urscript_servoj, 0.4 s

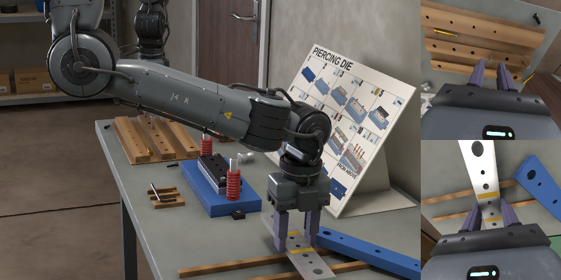R joints -5 4 15 81 -24 -77 101, 372 -344 57, -1 0 -100, 100 -4 -1, 44. L joints 49 64 -106 100 -38 -24 117, 276 373 96, -1 0 -100, 0 100 0, 30. Torso joints 673. Base. Camera -58 -1219 605, 28 89 -35, 96 -29 1
servoj([-0.0885, 0.0742, 0.2612, 1.4152, -0.4139, -1.3357, 1.7544]) # right
rq_move(136) # right
servoj([0.8481, 1.1158, -1.8508, 1.7405, -0.6642, -0.4272, 2.0337]) # left
rq_move(174) # left
set_torso([0.673])
set_base([0.000, 0.000, 0.0000])

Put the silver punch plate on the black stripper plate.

servoj([-0.1255, -0.0284, 0.3099, 1.6741, -0.4500, -1.5488, 1.7460]) # right
rq_move(163) # right
servoj([0.8476, 1.1139, -1.8507, 1.7385, -0.6634, -0.4271, 2.0339]) # left
